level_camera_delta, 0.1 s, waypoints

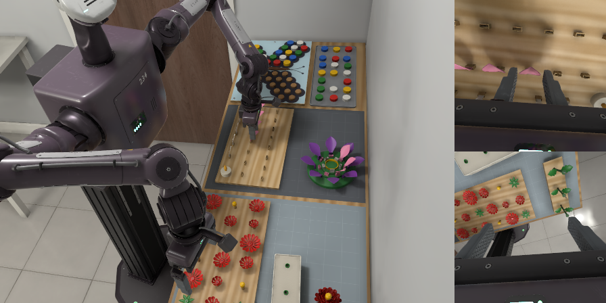R -148 813 444, 0 100 0, -40 0 -91, 110. L -26 1123 1130, 0 100 0, -23 0 -97, 37. Base. Camera 1191, -8 73 68, 99 11 0

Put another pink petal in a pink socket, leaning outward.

R500500500500500500500 L500510500500501500496 B500500500
